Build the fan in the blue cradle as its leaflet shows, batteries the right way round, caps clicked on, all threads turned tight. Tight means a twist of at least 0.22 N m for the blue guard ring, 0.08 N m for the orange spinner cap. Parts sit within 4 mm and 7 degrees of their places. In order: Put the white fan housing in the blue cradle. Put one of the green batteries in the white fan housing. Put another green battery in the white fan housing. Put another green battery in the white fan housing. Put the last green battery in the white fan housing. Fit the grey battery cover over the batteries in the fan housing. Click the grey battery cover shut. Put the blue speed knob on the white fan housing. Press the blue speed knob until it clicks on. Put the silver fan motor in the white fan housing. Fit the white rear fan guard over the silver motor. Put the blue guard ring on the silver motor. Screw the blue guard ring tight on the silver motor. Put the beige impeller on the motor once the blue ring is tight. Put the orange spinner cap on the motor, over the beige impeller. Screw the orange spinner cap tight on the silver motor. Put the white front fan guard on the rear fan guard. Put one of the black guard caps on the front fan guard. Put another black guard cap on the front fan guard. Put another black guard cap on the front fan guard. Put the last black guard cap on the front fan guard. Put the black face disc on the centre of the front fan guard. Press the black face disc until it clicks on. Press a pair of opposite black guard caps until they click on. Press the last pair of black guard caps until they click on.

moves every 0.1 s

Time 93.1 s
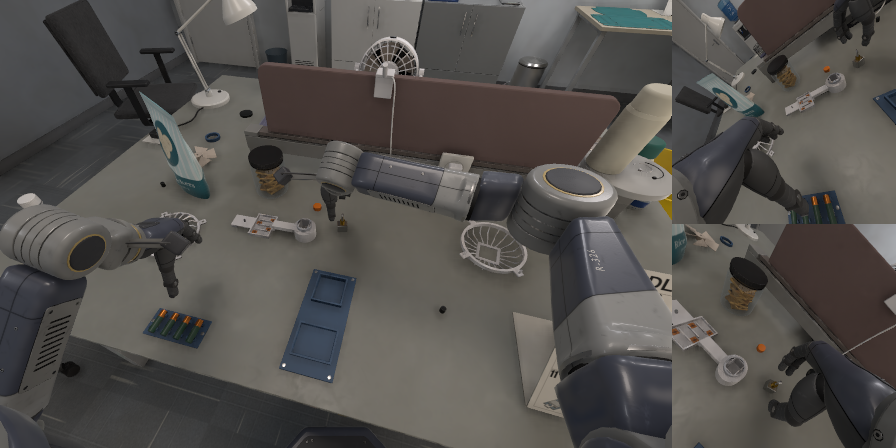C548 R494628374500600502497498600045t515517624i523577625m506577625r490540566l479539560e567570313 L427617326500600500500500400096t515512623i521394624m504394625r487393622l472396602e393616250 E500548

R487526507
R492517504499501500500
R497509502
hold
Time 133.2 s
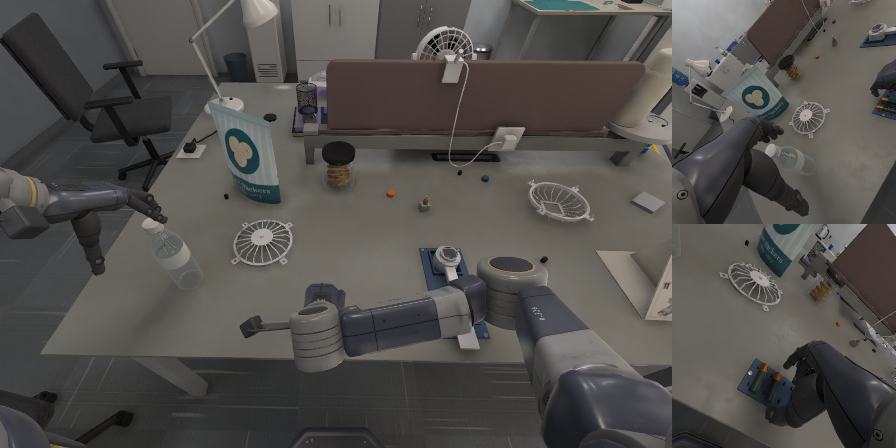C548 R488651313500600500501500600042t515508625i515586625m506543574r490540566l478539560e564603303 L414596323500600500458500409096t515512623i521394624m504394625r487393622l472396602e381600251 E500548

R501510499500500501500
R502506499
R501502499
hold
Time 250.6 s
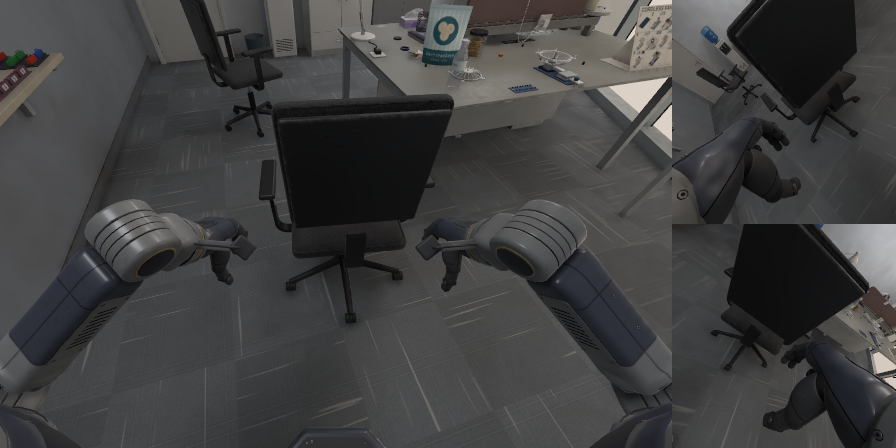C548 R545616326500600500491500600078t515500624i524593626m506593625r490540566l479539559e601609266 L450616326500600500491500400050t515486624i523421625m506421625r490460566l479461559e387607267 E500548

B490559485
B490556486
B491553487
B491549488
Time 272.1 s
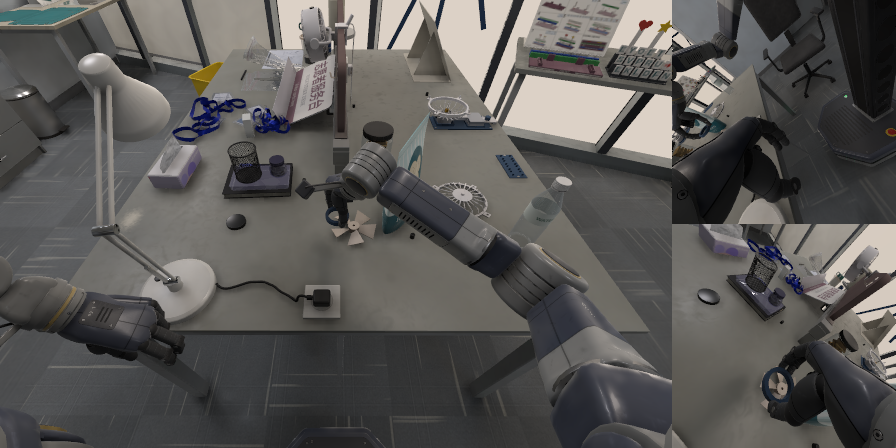C548 R498625367500600501471499596048t515515624i523579625m506578625r490541557l478541552e574597303 L423626288500600500400500499050t515486624i523421625m506421625r490460566l479461559e386605223 E500548

R537460480t501517497r500501499
R537460480499498500500r499502499e528487493
R537461481
R537463481499498499500t501518497i500491499m500491498
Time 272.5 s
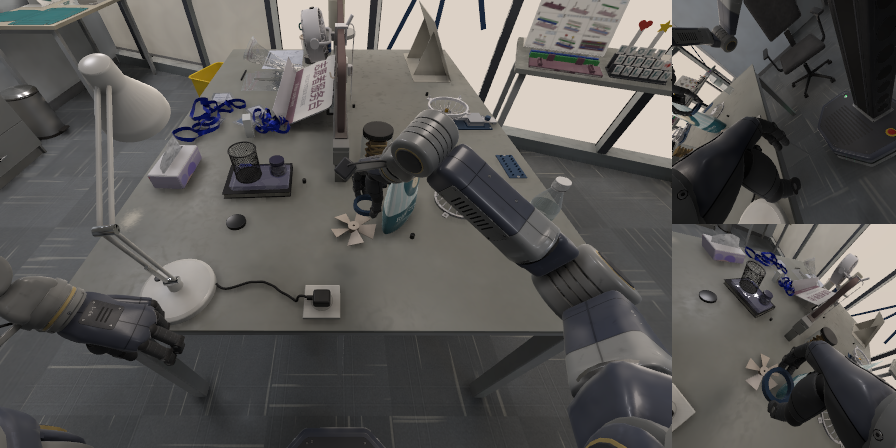C548 R516606358499600501468499595048t515515624i523579626m506578626r490543556l478542551e586593300 L423626288500600500400500499050t515486624i523421625m506421625r490460566l479461559e386605223 E500548

R539472479t501519496m500490497
R542485477500498500500i499490498
R545499476500498500500t501519497e529511469
R547509475499498500500i499491499e528517462
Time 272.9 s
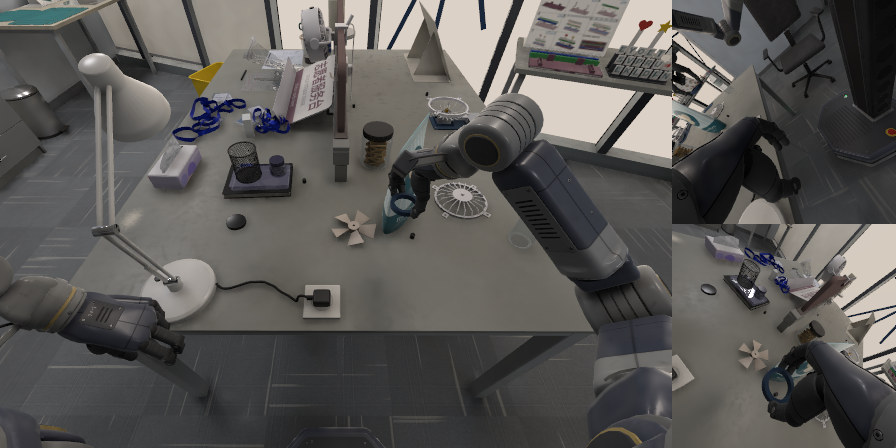C548 R534599349500600501466499594048t515515624i524579625m506578625r489543556l478542551e598594290 L423626288500600500400500499050t515486624i523421625m506421625r490460566l479461559e386605223 E500548

R547514475499498500500t501521497i499491499e524521457
R547515475499498500500t501522496i499490499
R547515474499497500500
R548515474500497500500t501521496
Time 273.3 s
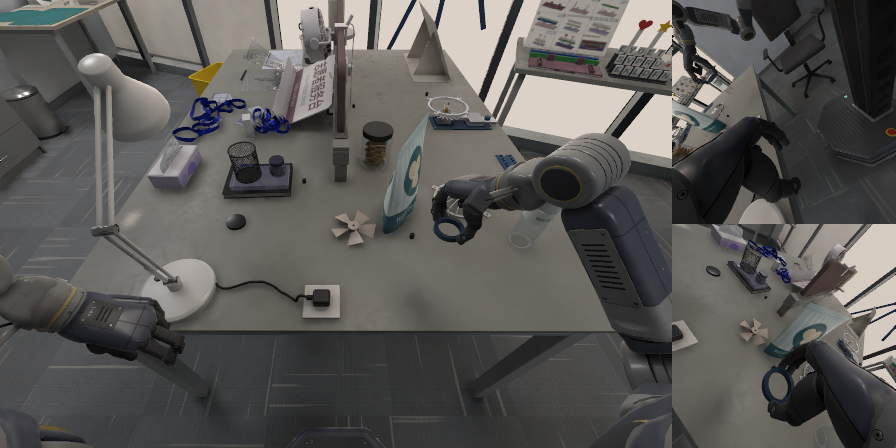C548 R554606338500600500462500593048t515515624i524579625m506578625r489543556l478542551e606604270 L423626288500600500400500499050t515486624i523421625m506421625r490460566l479461559e386605223 E500548

R548515474500498500500
R547514474500498500500e501516454
R543513477e499511460
R537512481499498499500
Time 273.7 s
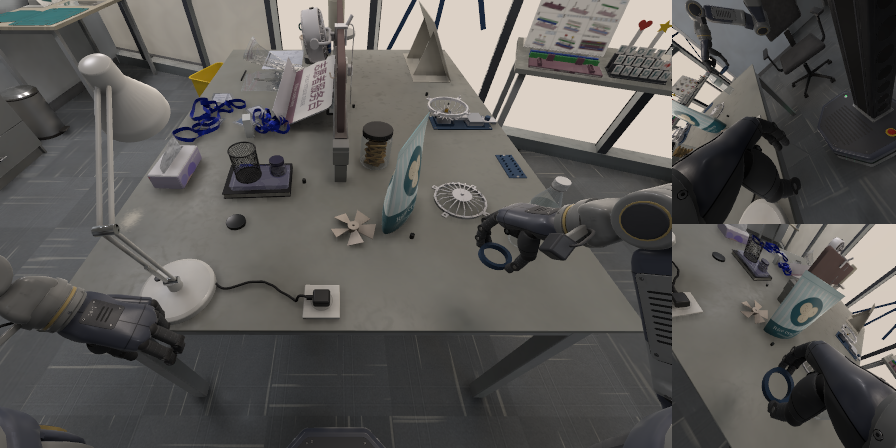C548 R575612328499600501460499592048t515515624i524579625m506578625r489543556l478542551e606612250 L423626288500600500400500499050t515486624i523421625m506421625r490460566l479461559e385605223 E500548

R528509485
R518506489
R510503493500500500500
hold
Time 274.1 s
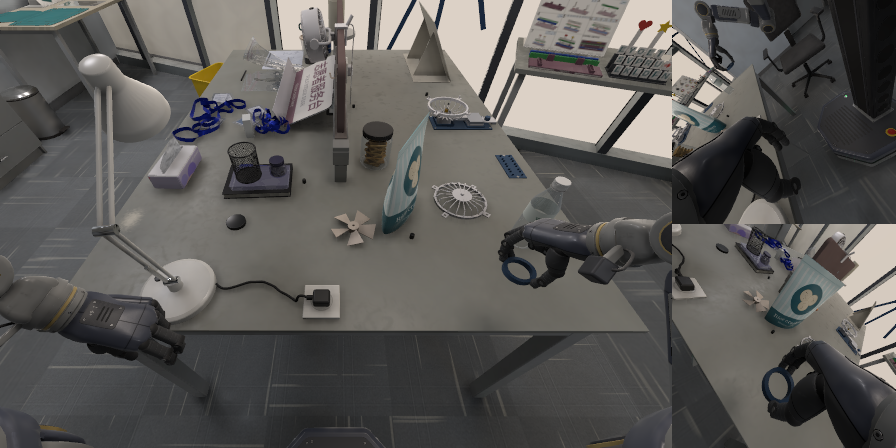C548 R583616323500600500458500591048t515515624i524579625m506578625r489543556l478542551e604615243 L423626288500600500400500499050t515486624i523421625m506421625r490460566l479461559e385605223 E500548

hold
hold
hold
hold
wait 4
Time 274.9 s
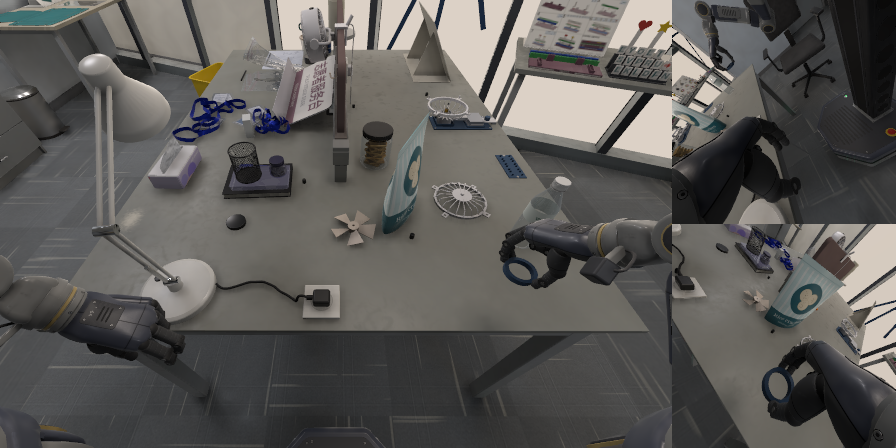C548 R584616323500600500458500591048t515515624i524579625m506578625r489543556l478542551e605615243 L423626288500600500400500499050t515486624i523421625m506421625r490460566l479461559e385605223 E500548

B500496500
B500484501
B500468501
B500455502
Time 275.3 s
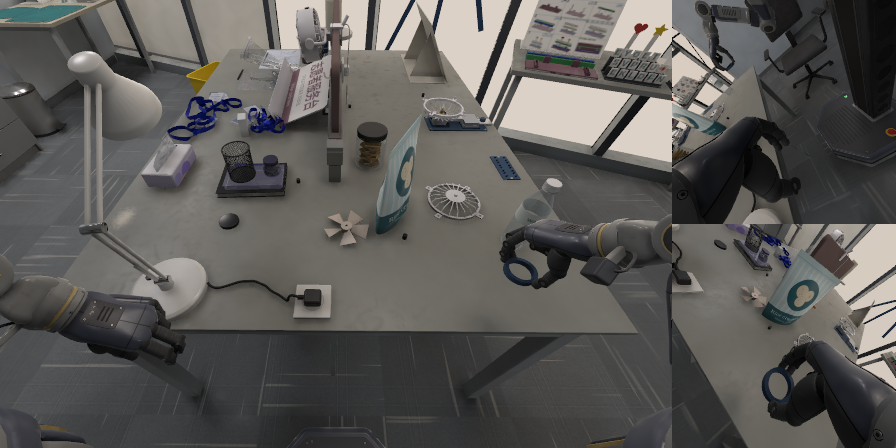C548 R585615323501600500458500591048t515515624i524579625m506578625r489543556l478542551e604615243 L424626288501600500400501499050t515486624i523421625m506421625r490460566l479461559e385605223 E500548

B501449502
B501452502
B500462501
B500478501
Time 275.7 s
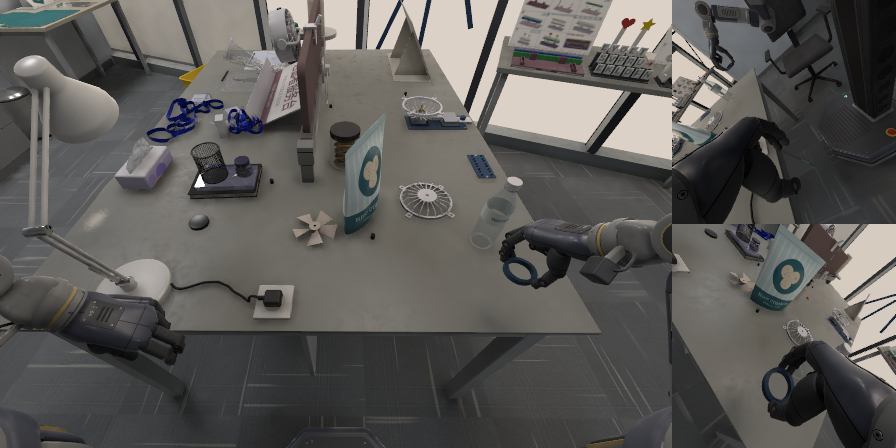C548 R583616323499600500458499591048t515515624i524579625m506578625r489543556l478542551e601615243 L422625288499600500400499500050t515486624i523421625m506421625r490460566l479461559e382605223 E500548

hold
hold
R497499500
hold
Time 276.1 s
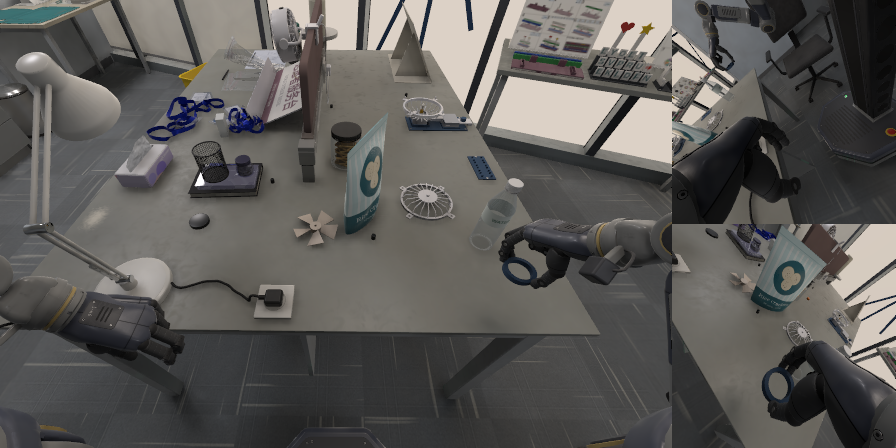C548 R584615323500600500458500591048t515515624i524579625m506578625r489543556l478542551e606615243 L423626288500600500400500499050t515486624i523421625m506421625r490460566l479461559e387605223 E500548

hold
hold
hold
hold
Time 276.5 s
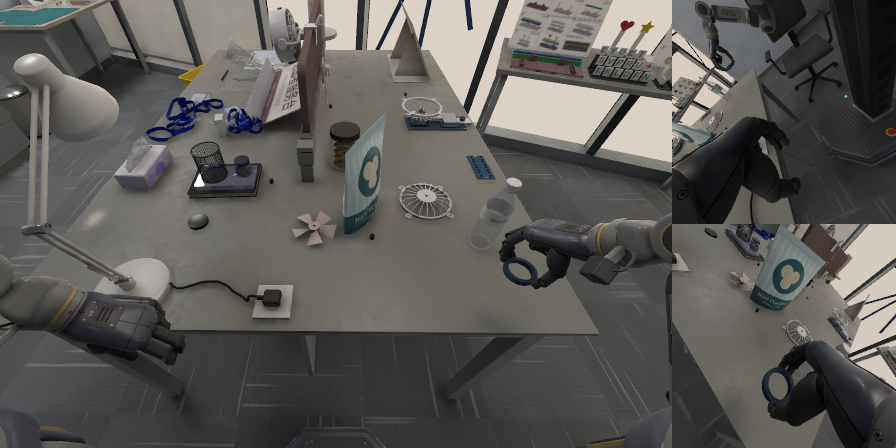C548 R584616323500600500458500591048t515515624i524579625m506578625r489543556l478542551e604615243 L423626288500600500400500499050t515486624i523421625m506421625r490460566l479461559e385605223 E500548

hold
Lt500502500i500496501m500503499
Lt500510501i498488502m499517490
Rt500520496m501491498 Lt500519500i495480500m499531472
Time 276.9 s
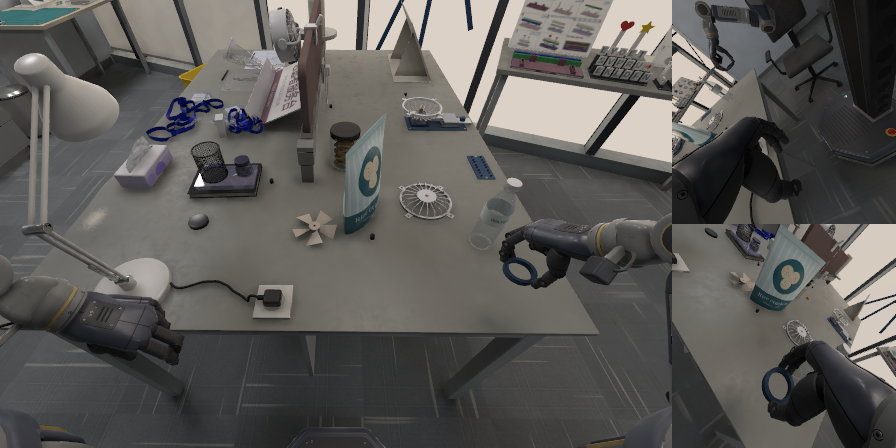C548 R584616323500600500458500591048t515515624i524579625m506578625r489543556l478542551e604615243 L423626288500600500400500499054t515491625i523413627m506432619r490460566l479461559e385605223 E500548

Lt500523499i494479498m500531456
Lt500517498i494485497m501518462
Li496493498m501505478
Lt500503499m500501492
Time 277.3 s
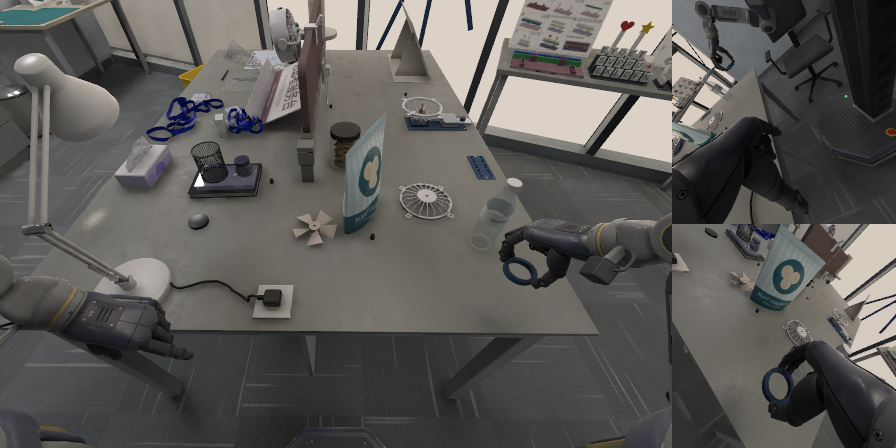C548 R584616323500600500458500591048t514515624i524579625m507578625r489543556l478542551e604615243 L423626288500600500400500499071t515512623i516394624m506457577r490460566l479461559e386605223 E500548

Lm500500497
L501500501t500498501i500503501
L511500516500495500500t500489502i500511502
Rt502520497i499491499 L523500534500490500500t500484501i500511501
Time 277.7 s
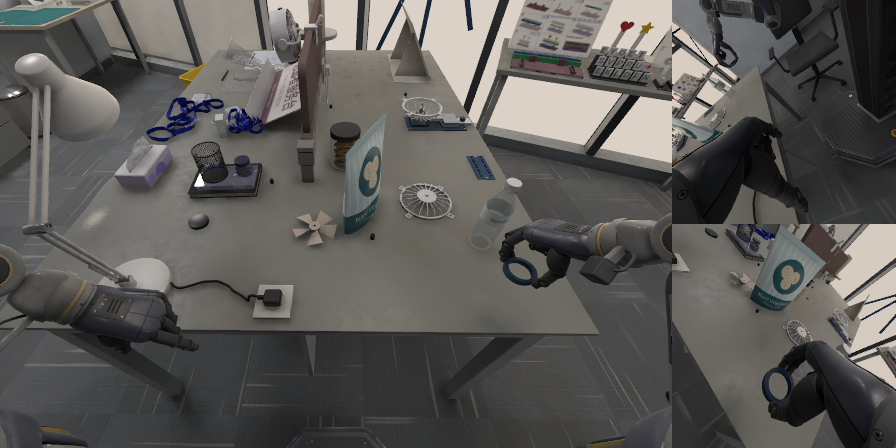C548 R584616323500600500458500591048t514515624i524579625m507578625r489543556l478542551e605615243 L424626291500600500400500497067t515510624i515398625m506457575r490460566l479461559e385605226 E500548

L528500544500488500500t500487501i500513501
L529500545500487500500i500511500e495499541
L529500544501487500500i499512500e497497540
L529500544501487500500t500499498i500510500e501497541
